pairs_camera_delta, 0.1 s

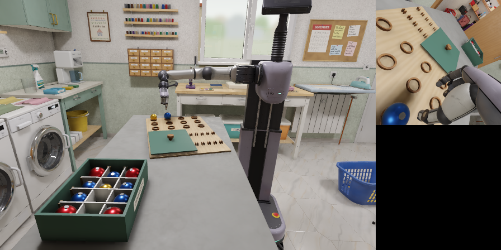R -135 -116 1284, -2 94 34, 11 34 -93, 34, tips 13 7 105, 12 71 106, 5 36 63, -8 34 55. Base. Camera 1315, 2 -94 -34

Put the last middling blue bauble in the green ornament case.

position x=+0 y=+0 z=-1 rotation rx=+0.1 ry=+0.0 rz=+0.0 grip=+1 thumb thumb_x=+0 thumb_y=+0 thumb_z=+0 index index_x=+0 index_y=+1 index_z=+0 middle middle_x=+0 middle_y=+0 middle_z=+0 ring ring_x=+0 ring_y=+0 ring_z=-1 | base forward=-25 left=-3 turn_left=+0.0
